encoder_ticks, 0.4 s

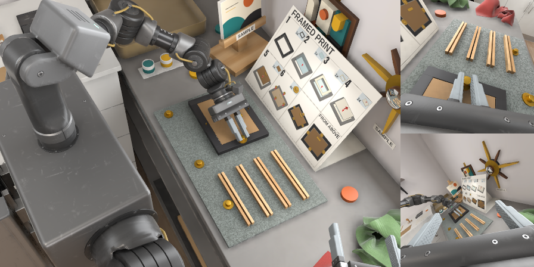R joints -23 75 23 119 -23 29 -92, 466 -364 341, 56 82 -14, 77 -57 -27, 110. L joints 66 38 -99 78 -26 29 -135, 552 129 44, 1 -83 -56, -100 -1 -1, 14. Torso joints 754. Base. Camera 4 -521 1165, 32 51 -80, 85 -52 0
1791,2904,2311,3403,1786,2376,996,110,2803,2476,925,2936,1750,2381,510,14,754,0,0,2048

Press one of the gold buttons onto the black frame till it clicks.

1792,2905,2312,3403,1785,2377,998,110,2814,2478,922,2959,1735,2352,521,27,754,0,0,2048
